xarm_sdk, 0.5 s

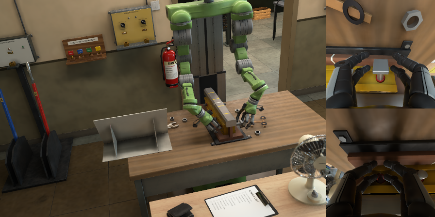R 434 -105 60, 1 62 -79, -100 1 -1, 13, tips 18 -14 147, 18 14 147, -18 14 146, -18 -15 147. L 437 54 58, -1 -42 -91, 100 -1 -1, 51, tips 18 33 146, 18 -34 147, -18 -33 146, -18 33 147. Base. Camera 1933 -592 1099, -87 10 -48, 18 98 -12
right.set_servo_cartesian([434.5, -105.4, 60.2, -179.6, 38.1, -90.6])
right.set_gripper_position(87)
right.move_thumb(18.5, -14.4, 146.8)
right.move_index(18.4, 14.4, 146.8)
right.move_middle(-18.4, 14.3, 146.2)
right.move_ring(-18.4, -14.9, 146.5)
left.set_servo_cartesian([437.2, 54.3, 57.9, -179.7, 24.8, 89.4])
left.set_gripper_position(342)
left.move_thumb(18.2, 33.2, 146.1)
left.move_index(18.4, -33.6, 146.8)
left.move_middle(-18.4, -32.9, 146.2)
left.move_ring(-18.4, 33.1, 146.8)
base.move(0.0, 0.0, 0.0)

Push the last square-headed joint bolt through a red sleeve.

right.set_servo_cartesian([434.7, -105.2, 60.2, -179.7, 38.1, -90.6])
right.set_gripper_position(88)
right.move_thumb(18.5, -14.6, 147.2)
right.move_index(18.4, 14.9, 147.1)
right.move_middle(-18.4, 16.3, 147.4)
right.move_ring(-18.4, -14.7, 146.9)
left.set_servo_cartesian([438.2, 65.9, 54.2, -179.9, 34.8, 89.8])
left.set_gripper_position(343)
left.move_thumb(18.2, 33.1, 146.1)
left.move_index(18.4, -33.5, 146.9)
left.move_middle(-18.4, -32.7, 146.3)
